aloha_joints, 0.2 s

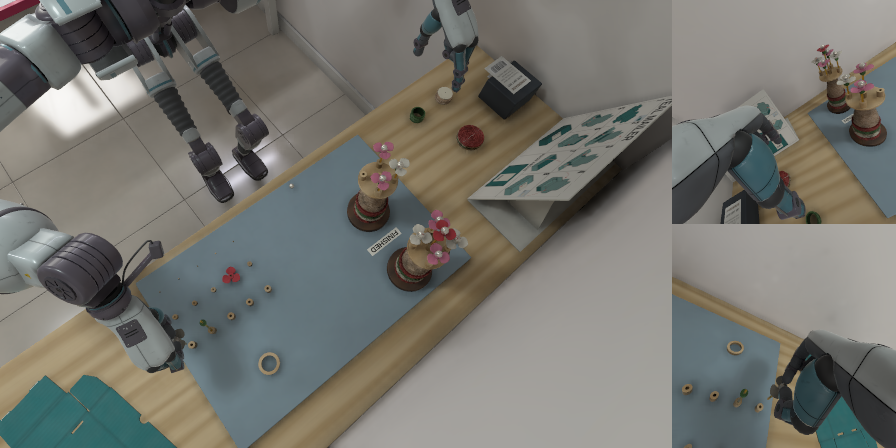R joints 139 68 -94 105 68 -73 52, 794 -412 148, 0 0 -100, 98 -21 0, 0, tips 24 42 134, 27 69 136, 9 55 83. L joints 151 72 -87 115 84 -85 43, 678 361 293, 0 0 -100, -100 0 0, 68, tips 22 2 154, 21 -118 155, 9 -54 92. Torso joints 279. Base. Camera 1005 -210 949, -25 24 -94, 62 79 4
[2.644, 1.262, -1.512, 2.012, 1.460, -1.477, 0.755, 0.57, 0.022, 0.002, 0.154, 0.021, -0.118, 0.155, 0.009, -0.054, 0.092, 2.433, 1.192, -1.636, 1.831, 1.195, -1.269, 0.904, 0.00, 0.024, 0.042, 0.134, 0.027, 0.069, 0.136, 0.009, 0.055, 0.083, 0.279, 0.000, 0.000, 0.000]

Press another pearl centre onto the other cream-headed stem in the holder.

[2.645, 1.263, -1.511, 2.011, 1.461, -1.477, 0.754, 0.57, 0.022, 0.002, 0.154, 0.021, -0.118, 0.155, 0.009, -0.054, 0.093, 2.501, 1.127, -1.610, 1.811, 1.207, -1.411, 0.997, 0.00, 0.025, 0.045, 0.132, 0.027, 0.066, 0.134, 0.009, 0.055, 0.084, 0.279, 0.000, 0.000, 0.000]
